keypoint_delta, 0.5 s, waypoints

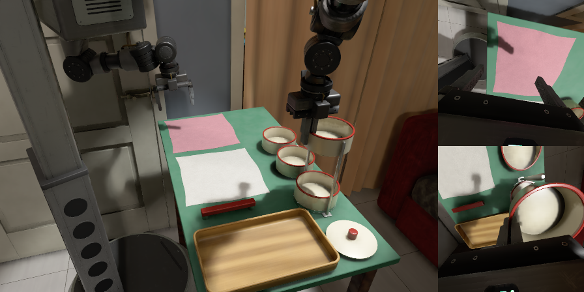R 213 408 658, -1 100 0, 97 1 25, 3. L -167 504 1068, 7 100 5, 98 -8 20, 110. Base. Camera 625, -1 54 84, 100 1 0

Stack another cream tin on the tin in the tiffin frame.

R500611499505500503496499501 L500500500 B500500500
